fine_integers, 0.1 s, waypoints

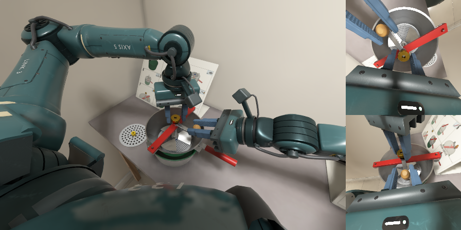R 342 91 192, 7 88 -47, 100 -7 1, 31. L 348 158 194, 1 0 -100, -60 80 -1, 37. Base. Camera 101 38 478, 63 33 -70, 47 -88 0
34155,9081,19216,-16241,-15148,-9841,3131,34825,15784,19385,-9875,29697,-47,3749,0,0,0

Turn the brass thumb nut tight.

34139,9079,19217,-16240,-15149,-9842,3131,34825,15877,19363,-19583,24423,-22,3749,-8,15,2
